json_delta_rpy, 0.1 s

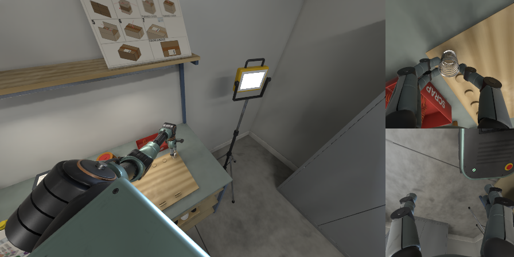R 74 -277 641, 14 -4 -99, 5 100 -4, 126, tips 0 -75 146, 12 74 147, -12 74 147. L 506 496 922, 0 0 -100, -82 -57 0, 33, tips 0 25 145, 12 -25 146, -12 -25 147. Base. Head 35 43. Camera 120 49 1699, 60 42 -69, 57 -82 0

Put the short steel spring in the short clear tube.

{"left": {"position": {"x": 0.0, "y": 0.0, "z": 8.3}, "grip": 0.14}}
